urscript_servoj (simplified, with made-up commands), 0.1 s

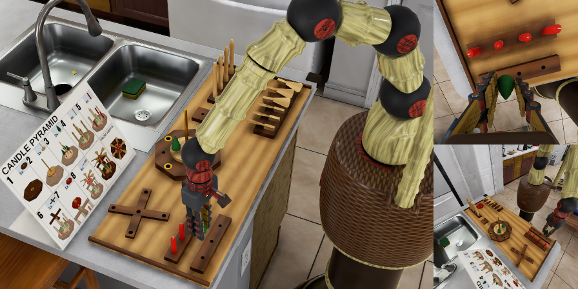R joints -39 21 36 89 1 33 55, 462 355 119, -1 1 -100, -29 -96 0, 28. Torso joints 424. Base. Camera 94 1247 1385, 24 -67 -70, -94 -34 0
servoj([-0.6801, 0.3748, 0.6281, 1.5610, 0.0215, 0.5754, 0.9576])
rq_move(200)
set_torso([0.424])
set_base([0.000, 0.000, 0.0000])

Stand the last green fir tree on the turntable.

servoj([-0.6015, 0.3225, 0.6162, 1.5939, 0.0056, 0.6097, 0.9944])
rq_move(211)
set_base([0.000, 0.000, 0.0002])
